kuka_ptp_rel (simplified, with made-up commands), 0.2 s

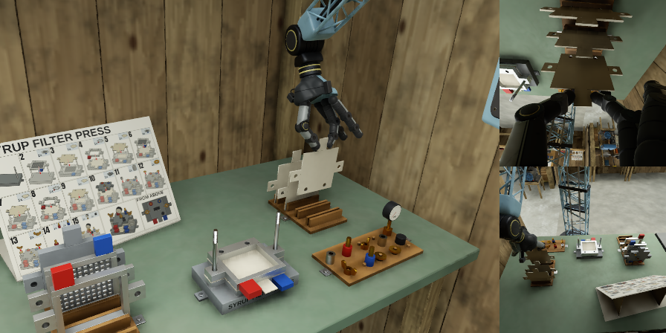R joints -12 81 1 46 -5 78 81, 828 150 1085, -38 -17 -91, 40 -92 0, 25, tips 0 -25 175, 30 111 168, 0 23 178, -30 110 169. Torso joints 901. Base. Camera -208 553 1481, 90 -18 -40, -17 -98 6

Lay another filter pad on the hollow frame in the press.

PTP_REL {A1 -0.34, A2 -5.96, A3 -0.03, A4 6.65, A5 -0.31, A6 -1.77, A7 0.26}
GRIP(11.0)
SET_thumb({thumb_x 0.0, thumb_y -0.7, thumb_z 1.1})
SET_index({index_x 0.0, index_y -1.8, index_z 1.2})
SET_torso({t1 -0.9})
